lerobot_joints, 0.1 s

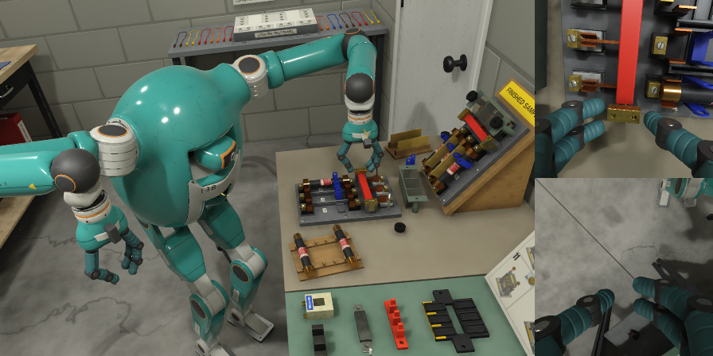R joints 105 121 -65 126 116 -95 -60, 331 -405 173, 0 0 -100, -5 100 0, 17, tips 0 -17 145, 12 16 146, -12 16 147. L joints 94 83 -62 120 96 -90 105, 439 260 65, 2 2 -100, -71 -70 -3, 36, tips 0 27 146, 12 -26 147, -12 -26 147. Torso joints 409. Base. Camera 964 -596 772, -59 56 -59, 74 66 -11
{"right_j1.pos": 105.1, "right_j2.pos": 120.9, "right_j3.pos": -65.4, "right_j4.pos": 125.5, "right_j5.pos": 115.6, "right_j6.pos": -95.0, "right_j7.pos": -60.4, "right_grip.pos": 13, "right_thumb_x.pos": 0.0, "right_thumb_y.pos": -17.5, "right_thumb_z.pos": 145.3, "right_index_x.pos": 11.5, "right_index_y.pos": 16.4, "right_index_z.pos": 145.9, "right_middle_x.pos": -11.5, "right_middle_y.pos": 16.1, "right_middle_z.pos": 147.1, "left_j1.pos": 93.8, "left_j2.pos": 83.0, "left_j3.pos": -61.6, "left_j4.pos": 120.4, "left_j5.pos": 95.8, "left_j6.pos": -90.2, "left_j7.pos": 104.8, "left_grip.pos": 29, "left_thumb_x.pos": 0.0, "left_thumb_y.pos": 27.4, "left_thumb_z.pos": 145.7, "left_index_x.pos": 11.5, "left_index_y.pos": -25.9, "left_index_z.pos": 146.6, "left_middle_x.pos": -11.5, "left_middle_y.pos": -25.8, "left_middle_z.pos": 146.6, "t1.pos": 409.3, "forward.pos": 0.0, "left.pos": 0.0, "turn_left.pos": 0.0}

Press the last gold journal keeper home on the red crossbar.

{"right_j1.pos": 105.1, "right_j2.pos": 120.9, "right_j3.pos": -65.4, "right_j4.pos": 125.5, "right_j5.pos": 115.6, "right_j6.pos": -95.0, "right_j7.pos": -60.4, "right_grip.pos": 13, "right_thumb_x.pos": 0.0, "right_thumb_y.pos": -16.9, "right_thumb_z.pos": 145.2, "right_index_x.pos": 11.5, "right_index_y.pos": 15.7, "right_index_z.pos": 145.9, "right_middle_x.pos": -11.5, "right_middle_y.pos": 15.6, "right_middle_z.pos": 146.8, "left_j1.pos": 94.4, "left_j2.pos": 83.0, "left_j3.pos": -61.3, "left_j4.pos": 120.0, "left_j5.pos": 96.5, "left_j6.pos": -91.0, "left_j7.pos": 104.5, "left_grip.pos": 28, "left_thumb_x.pos": 0.0, "left_thumb_y.pos": 26.4, "left_thumb_z.pos": 145.7, "left_index_x.pos": 11.5, "left_index_y.pos": -24.9, "left_index_z.pos": 146.6, "left_middle_x.pos": -11.5, "left_middle_y.pos": -24.8, "left_middle_z.pos": 146.6, "t1.pos": 409.3, "forward.pos": 0.1, "left.pos": 0.0, "turn_left.pos": 0.0}
